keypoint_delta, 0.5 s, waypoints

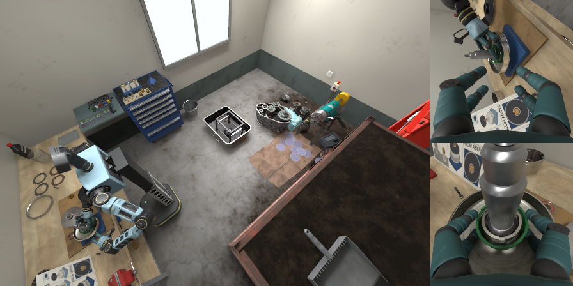R -1101 1382 120, -15 57 -80, -98 -1 18, 76, tips 19 -46 131, 19 47 131, -19 46 131, -19 -46 131. L -901 1305 44, -83 48 29, 46 88 -13, 48, tips 19 32 131, 19 -32 131, -19 -32 131, -19 32 131. Base. Camera 2365, -4 84 54, 100 5 0

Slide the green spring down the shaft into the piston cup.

R500499501514501498485500503t500491500i500508500m500509500r500490500 L500500500498496501502504500t500501499i500500500m500500500r500500499 B500500500
